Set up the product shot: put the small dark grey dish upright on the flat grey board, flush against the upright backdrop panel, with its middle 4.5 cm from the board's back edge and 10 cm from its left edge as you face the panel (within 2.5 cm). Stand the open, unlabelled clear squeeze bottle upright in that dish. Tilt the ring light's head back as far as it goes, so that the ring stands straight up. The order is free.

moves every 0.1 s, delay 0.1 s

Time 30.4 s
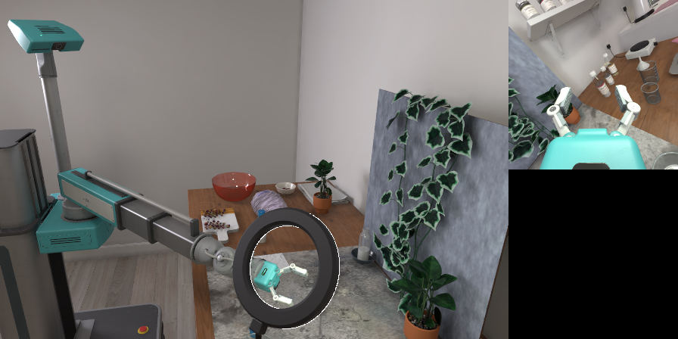C520 R524630427580491441450543425062e466635472

R461486480470503511500
R461487482470503512500
R461488484470503512500
R461489486470503512500
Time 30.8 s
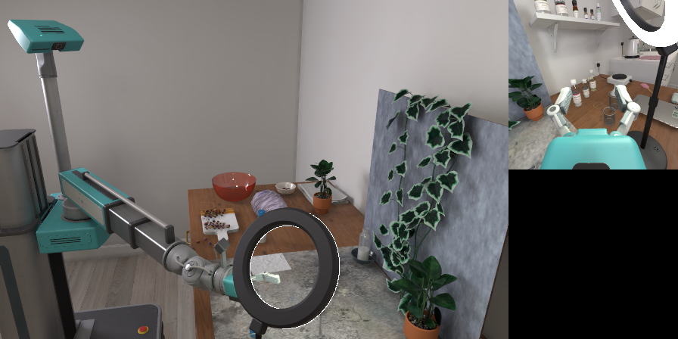C520 R507624418581479446444498417062e451635463

R463491488471504511500
R466493491474504510500
R472495493478503509500
R480496496485502507500
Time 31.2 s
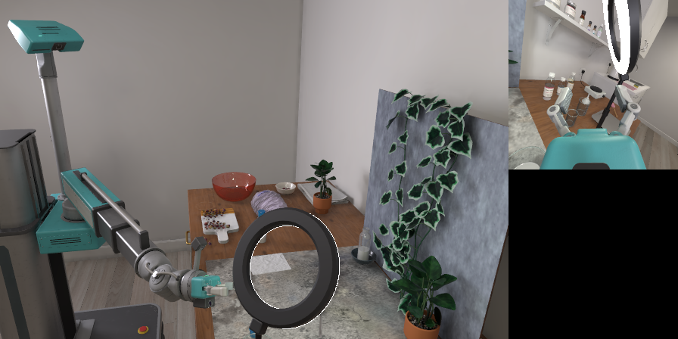C520 R491621413583470452444455430062e436635456

R489497497492501504500
R496498499496500501500
R499500499499500500500
R500500500
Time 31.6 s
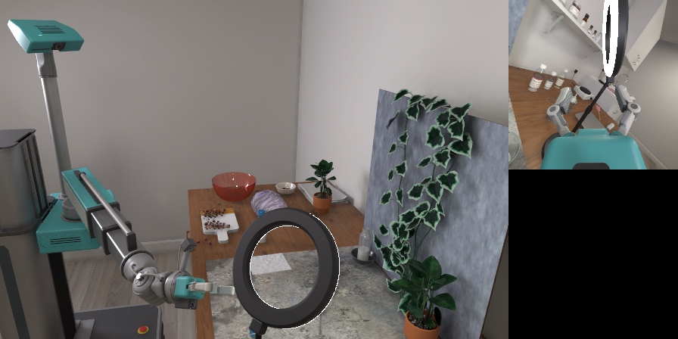C520 R485619411584469456446441439062e430635454

hold
R500499500
R500494500e500494501
R500485500e500485501
R500477500e501479500
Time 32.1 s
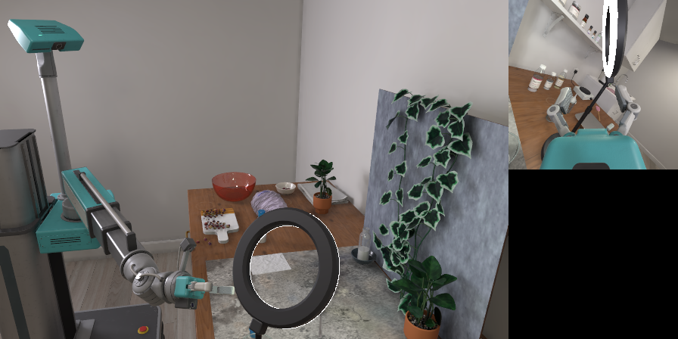C520 R485619411584469456446442439062e430634454

R500472500e501477500
R500470500e501477500
R500472500e501478500
R500474500e500478501
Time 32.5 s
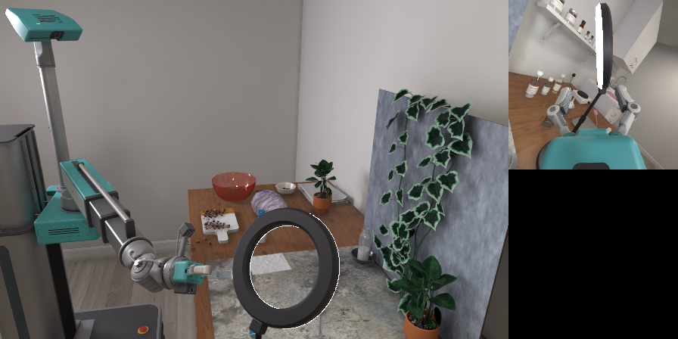C520 R485608411584467456445442440062e430624453

R500477500e500478501
R500483500e499480501
Re499489501
R500498500
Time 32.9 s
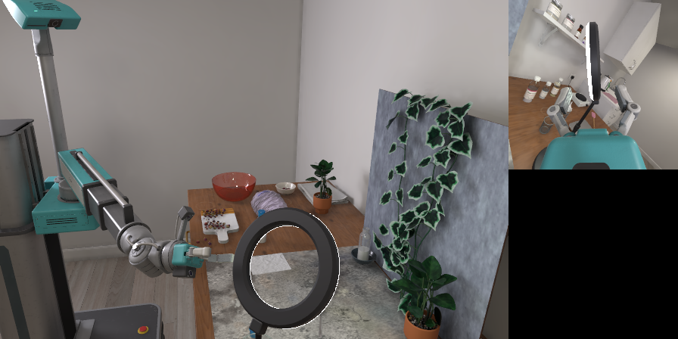C520 R485599411584468456446442439062e430615454

hold
hold
hold
R504500497
